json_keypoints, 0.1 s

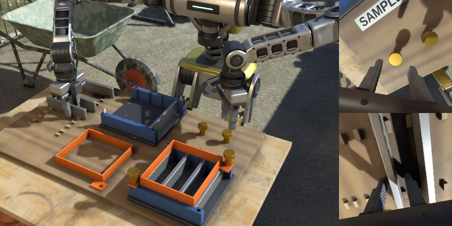R 496 -289 34, 0 0 -100, -100 3 0, 33. L 400 219 97, 0 0 -100, -73 -68 0, 46. Base. Camera 1321 525 781, -72 -39 -57, -47 88 -1
{"right": {"points": [496.4, -289.1, 154.3, 522.8, -290.1, 34.3, 470.0, -288.5, 34.3]}, "left": {"points": [400.0, 218.7, 216.5, 375.7, 196.1, 96.6, 424.0, 241.3, 96.5]}, "base": [0.0, 0.0, 0.000]}

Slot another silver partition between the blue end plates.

{"right": {"points": [496.2, -289.3, 155.2, 506.3, -289.8, 35.2, 486.3, -289.2, 35.2]}, "left": {"points": [399.9, 218.5, 216.9, 375.6, 195.9, 96.9, 424.0, 241.1, 96.9]}}
